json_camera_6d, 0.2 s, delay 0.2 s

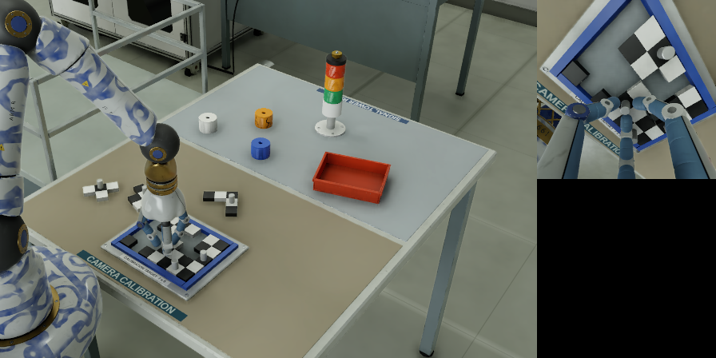R -213 133 1406, -5 79 61, 96 21 -20, 22, tips 0 -19 147, 16 9 146, -16 9 146. Base. Camera 985, 2 -80 -60
{"arm": {"position": [-0.213, 0.133, 1.406], "rotation": [0.288, -0.572, 0.768, 0.956, 0.212, -0.200], "gripper": 0.022, "thumb": [0.000, -0.019, 0.147], "index": [0.016, 0.009, 0.146], "middle": [-0.016, 0.009, 0.146]}, "base": [0.000, 0.000, 0.000]}

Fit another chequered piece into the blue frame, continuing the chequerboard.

{"arm": {"position": [-0.193, 0.090, 1.406], "rotation": [0.249, -0.580, 0.776, 0.968, 0.180, -0.176], "gripper": 0.028, "thumb": [0.000, -0.021, 0.146], "index": [0.019, 0.011, 0.146], "middle": [-0.019, 0.011, 0.146]}, "base": [0.000, 0.000, 0.000]}
